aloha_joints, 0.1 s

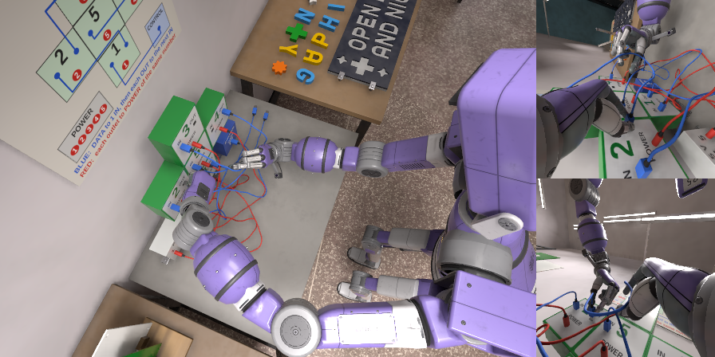R joints 58 0 -8 47 146 -73 -160, 630 -1 243, 76 62 19, -41 24 88, 13, tips 15 27 124, 15 66 125, 7 44 74, -10 40 66. L joints 105 30 -77 57 116 -47 -101, 714 97 255, 66 -13 -74, 15 99 -4, 2, tips 16 -35 125, 16 -58 126, 6 -45 63, -10 -44 55. Torso joints 442. Base. Camera 406 300 1094, 13 -33 -93, -93 -36 -1
[1.825, 0.523, -1.345, 0.991, 2.017, -0.828, -1.769, 0.02, 0.016, -0.035, 0.125, 0.016, -0.058, 0.126, 0.006, -0.045, 0.063, -0.010, -0.044, 0.055, 1.014, -0.005, -0.143, 0.814, 2.539, -1.268, -2.785, 0.13, 0.015, 0.027, 0.124, 0.015, 0.066, 0.125, 0.007, 0.044, 0.074, -0.010, 0.040, 0.066, 0.442, 0.000, 0.000, 0.000]

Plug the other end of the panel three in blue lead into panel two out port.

[1.822, 0.546, -1.350, 1.036, 2.003, -0.808, -1.743, 0.00, 0.018, -0.057, 0.116, 0.020, -0.037, 0.117, 0.006, -0.045, 0.063, -0.010, -0.044, 0.055, 1.014, -0.005, -0.144, 0.812, 2.539, -1.269, -2.785, 0.14, 0.015, 0.027, 0.124, 0.015, 0.066, 0.125, 0.007, 0.043, 0.074, -0.010, 0.040, 0.066, 0.442, 0.000, 0.000, 0.000]
